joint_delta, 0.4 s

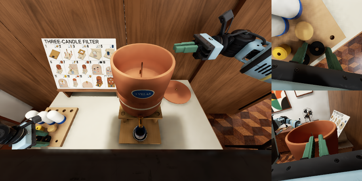R joints 109 58 -80 95 -11 56 -80, 515 -157 393, -2 100 -6, 100 2 0, 11. L joints 116 104 -123 122 76 -58 -33, 279 481 21, 8 -10 -99, -80 -60 0, 50. Torso joints 432. Base. Head 0 51. Camera 177 0 556, 63 0 -78, 0 -100 0

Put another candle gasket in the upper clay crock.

L497497496497498506501478
